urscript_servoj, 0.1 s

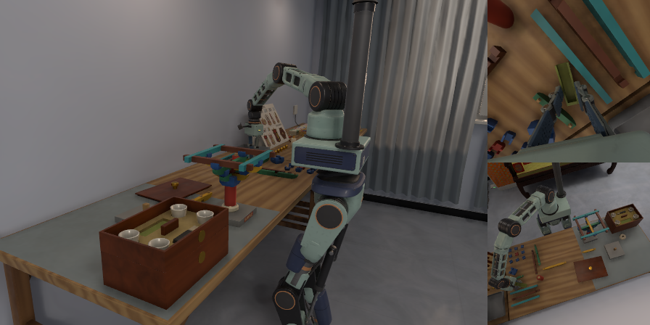R joints 45 73 4 51 -5 56 -103, 514 -454 831, 0 0 -100, 88 -47 0, 29. Torso joints 428. Base. Camera -232 1230 1273, 42 -87 -25, -90 -44 3
servoj([0.7865, 1.2689, 0.0770, 0.8965, -0.0885, 0.9786, -1.7904])
rq_move(202)
set_torso([0.428])
set_base([0.000, 0.000, 0.0000])

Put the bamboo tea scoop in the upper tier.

servoj([0.7869, 1.2572, 0.0775, 0.9039, -0.0883, 0.9828, -1.7903])
rq_move(255)
